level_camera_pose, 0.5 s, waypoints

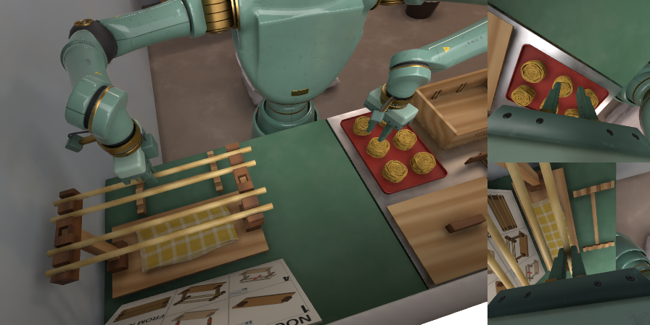R -242 482 280, -1 100 0, -28 0 96, 11. L 318 614 465, -1 100 -2, -55 1 84, 30. Base. Camera 731, -7 84 53, 100 9 0
R439621320499600500472500596011 L579653366499600498445501584030 B500500500

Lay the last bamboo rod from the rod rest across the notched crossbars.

R440621320499600500472500596027 L580653366
